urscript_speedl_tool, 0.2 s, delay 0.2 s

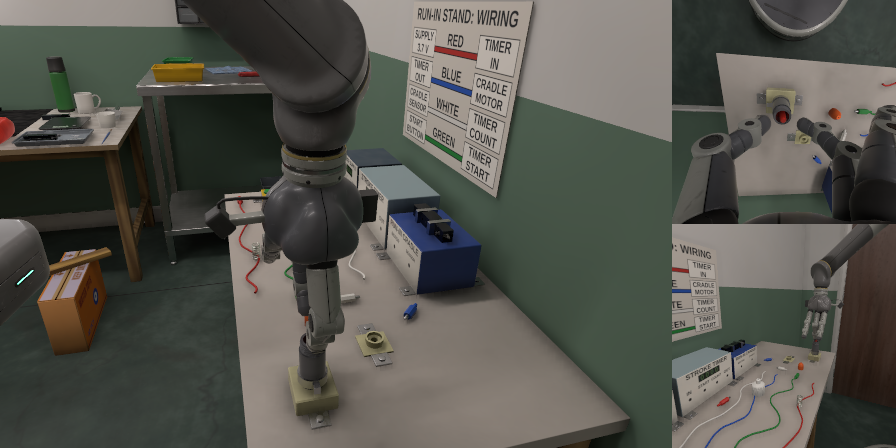R -22 319 415, -2 100 7, -27 -8 96, 35, tips 0 -30 176, 30 121 161, 0 28 178, -30 121 161. Camera 1221, 1 44 90, 100 -2 0

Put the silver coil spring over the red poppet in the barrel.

speedl(in_tool([0.011, 0.191, 0.016, 0.00, -0.01, -0.04]), a=5)
rq_move(191)
set_thumb([0.000, 0.000, 0.000])
set_index([0.000, 0.000, 0.000])
set_middle([0.000, 0.000, 0.000])
set_ring([0.000, 0.000, 0.000])
